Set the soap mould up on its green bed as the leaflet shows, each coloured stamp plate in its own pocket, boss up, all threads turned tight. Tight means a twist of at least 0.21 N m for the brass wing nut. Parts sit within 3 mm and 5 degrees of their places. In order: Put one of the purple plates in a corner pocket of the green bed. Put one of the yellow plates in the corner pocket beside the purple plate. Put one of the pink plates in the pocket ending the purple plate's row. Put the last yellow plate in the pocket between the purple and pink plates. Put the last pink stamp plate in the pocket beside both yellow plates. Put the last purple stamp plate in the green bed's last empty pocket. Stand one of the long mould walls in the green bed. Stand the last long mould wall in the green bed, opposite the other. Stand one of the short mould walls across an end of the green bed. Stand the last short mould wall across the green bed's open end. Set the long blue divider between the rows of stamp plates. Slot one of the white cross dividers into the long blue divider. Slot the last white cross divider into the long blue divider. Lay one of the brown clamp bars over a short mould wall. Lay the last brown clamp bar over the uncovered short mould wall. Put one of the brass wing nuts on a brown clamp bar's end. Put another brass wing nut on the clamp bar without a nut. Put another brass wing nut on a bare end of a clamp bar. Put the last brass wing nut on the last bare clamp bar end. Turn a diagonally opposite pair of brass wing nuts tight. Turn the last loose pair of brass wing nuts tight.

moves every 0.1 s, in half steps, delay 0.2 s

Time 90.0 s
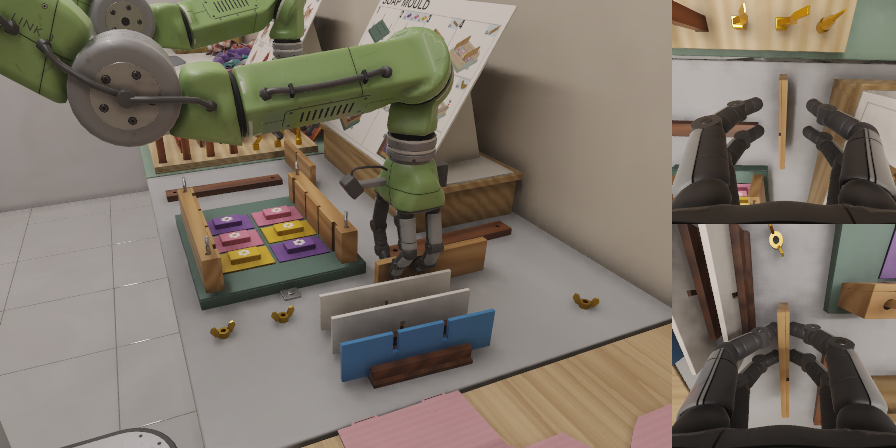C527 R521591399499600500461500592005t519489646i518511646m482511646r482489646e448526374 L476580518500600500593500537048t518532646i518468646m482468647r482532647e410521477

R494468501t500525485
R488448507i500464476
R473430518
R454416528
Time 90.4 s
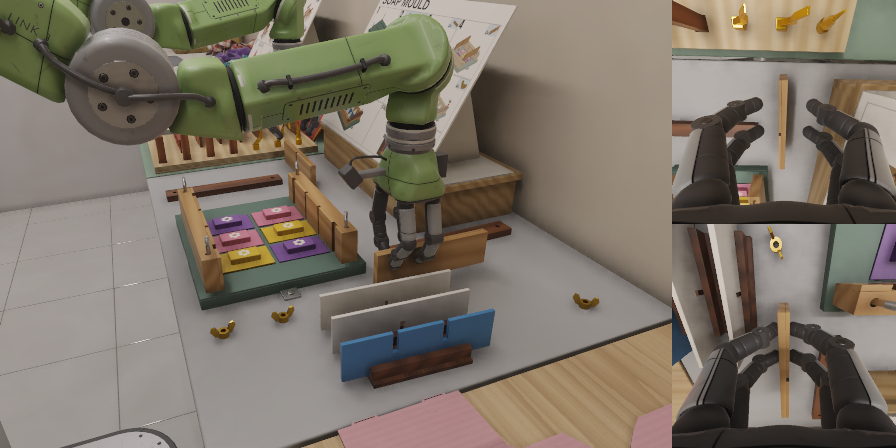C527 R521586399500600500461500592005t519490646i518511646m482511646r482489646e448526374 L475580518500600500593500537048t518532646i518468646m482468647r482532647e410521477

R429412538500502500500
R407420543
R392438536
R385458524
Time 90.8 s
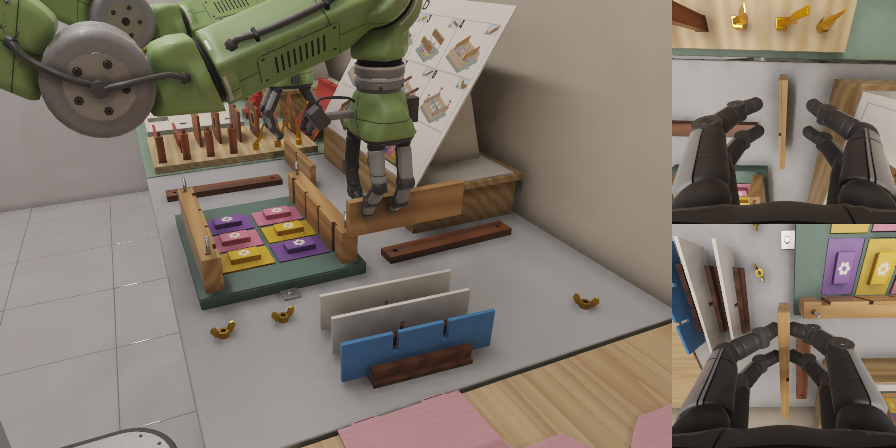C527 R509569406501600500462500593005t519490646i518511646m482511646r482489646e442524375 L475580518500600500593500537048t519532646i518468646m482468647r482532647e410521477

R384476506
R384492490
R394504480499502503500
R411512472
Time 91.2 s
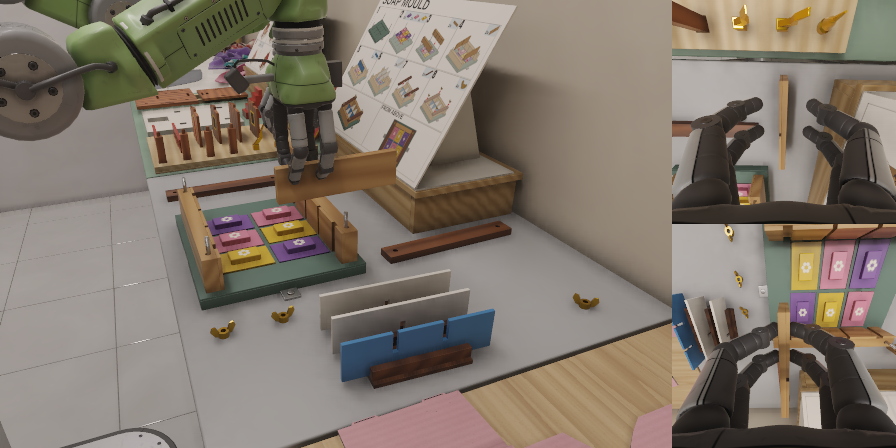C527 R486561409501600500462500593005t519490646i518511646m482511646r482489646e425524371 L475580518500600500593500537048t518532646i518468646m482468647r482532647e410521477

R433526476
R458542483
R478544490
R491534496499500503500
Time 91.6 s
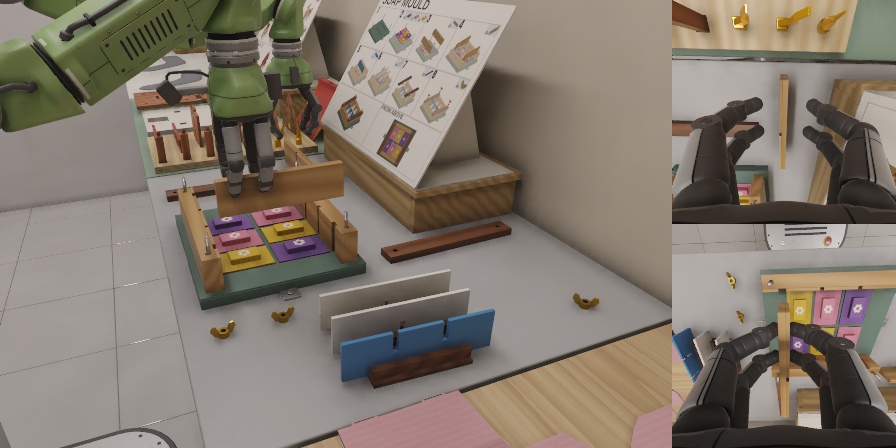C527 R469565404501600500463500593005t519490646i518511646m482511646r482489646e410527362 L475580518500600500593500537048t518532646i518468646m482468647r482532647e410521477

R496520498
hold
hold
R499498498
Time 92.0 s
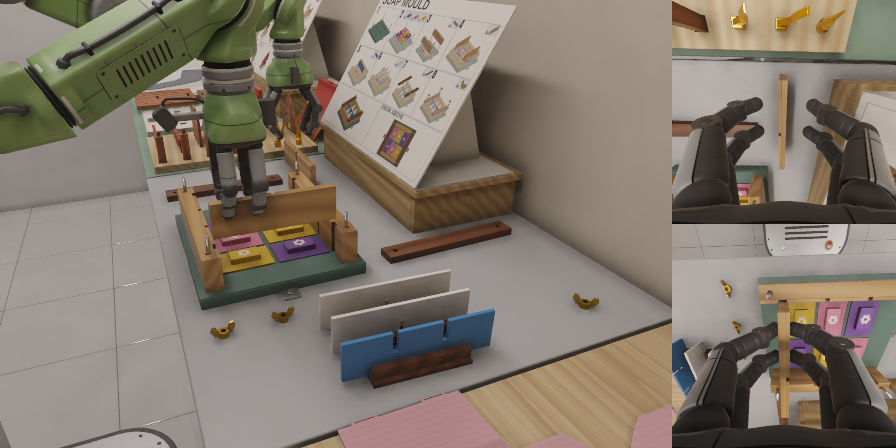C527 R467572403499600500463500593005t519490646i518511646m482511646r482489646e407531361 L476580518500600500593500537048t518532646i518468646m482468647r482532647e410521477

hold
hold
R499504498500498500500
R501510497
R499516498501498497500
